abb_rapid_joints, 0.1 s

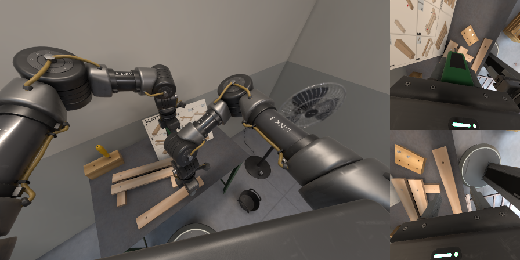R joints 89 -5 -117 116 -66 -12 95, 337 -17 164, -1 0 -100, -92 -40 1, 67. L joints 102 -1 -113 79 -69 17 105, 554 25 283, -1 0 -100, -91 -42 1, 42. Torso joints 901. Base. Camera 129 -14 775, 66 -12 -75, -17 -98 0
T_ROB_R: MoveAbsJ [89.0,-4.9,-116.6,116.2,-66.2,-12.0,95.0], vmax, fine, tool0;
T_ROB_R: g_MoveTo 67.4;
T_ROB_L: MoveAbsJ [102.5,-0.7,-113.2,79.0,-69.1,16.9,105.0], vmax, fine, tool0;
T_ROB_L: g_MoveTo 41.8;
Set_torso [901.4];
Set_base [0.0,0.0,0.0];

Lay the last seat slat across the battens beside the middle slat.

T_ROB_R: MoveAbsJ [85.8,-4.5,-120.5,109.3,-62.4,-13.7,87.7], vmax, fine, tool0;
T_ROB_L: MoveAbsJ [106.0,-5.4,-115.3,68.2,-70.4,24.6,99.2], vmax, fine, tool0;
T_ROB_L: g_MoveTo 31.9;
Set_torso [896.4];
